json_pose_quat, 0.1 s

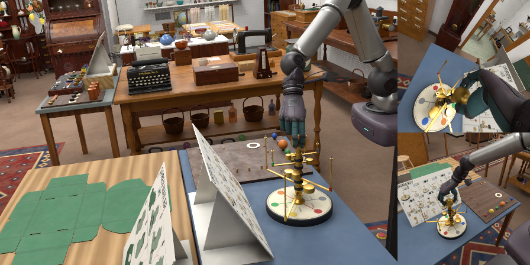R 459 297 238, -1 -1 -100, 27 96 -2, 40, tips 15 18 124, 24 72 125, 5 73 125, -10 42 57, -22 42 52. Base. Camera 773 1422 736, -1 -93 -36, -99 5 -9
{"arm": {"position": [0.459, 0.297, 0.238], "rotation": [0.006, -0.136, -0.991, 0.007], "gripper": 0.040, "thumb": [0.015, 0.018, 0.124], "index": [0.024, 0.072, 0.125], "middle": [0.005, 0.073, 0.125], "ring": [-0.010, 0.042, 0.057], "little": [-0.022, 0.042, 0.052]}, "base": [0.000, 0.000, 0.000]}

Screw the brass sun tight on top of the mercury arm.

{"arm": {"position": [0.459, 0.296, 0.237], "rotation": [0.003, -0.355, -0.935, 0.001], "gripper": 0.026, "thumb": [0.018, 0.046, 0.117], "index": [0.022, 0.058, 0.122], "middle": [0.006, 0.059, 0.121], "ring": [-0.010, 0.042, 0.056], "little": [-0.022, 0.041, 0.051]}}
